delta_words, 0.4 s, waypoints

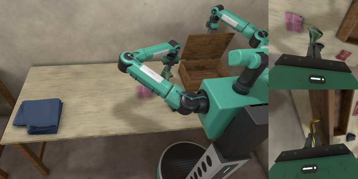R 643 801 1363, 0 100 -1, 11 -1 -99, 10. L 285 907 1034, 0 100 0, 99 0 16, 4. Base. Camera 1169, 3 74 67, 100 -3 0

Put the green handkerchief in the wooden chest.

R left 11 down 2 near 2 ccw 1 close 3 L left 1 close 2 B500498499
